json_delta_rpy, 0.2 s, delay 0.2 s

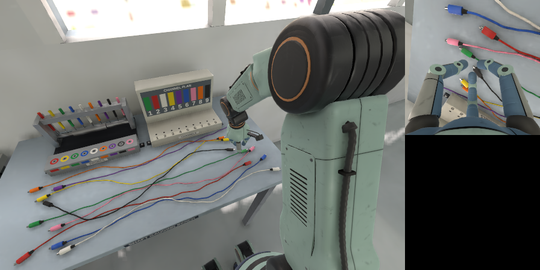R 405 -169 67, -1 -26 -97, 4 96 -26, 20, tips 0 -19 147, 16 9 147, -15 9 147. Base. Camera 48 176 631, 62 -29 -73, -42 -91 0

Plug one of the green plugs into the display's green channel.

{"arm": {"position": {"x": 0.5, "y": -1.3, "z": -1.5}}}
